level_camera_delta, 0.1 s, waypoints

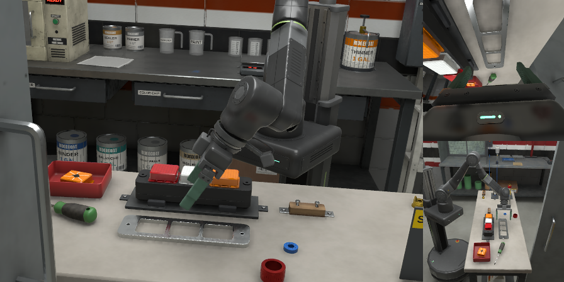R -21 444 888, -50 86 4, -8 0 -100, 104. Base. Camera 546, 2 36 93, 100 -5 0

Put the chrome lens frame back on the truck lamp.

R499510501 B500499500
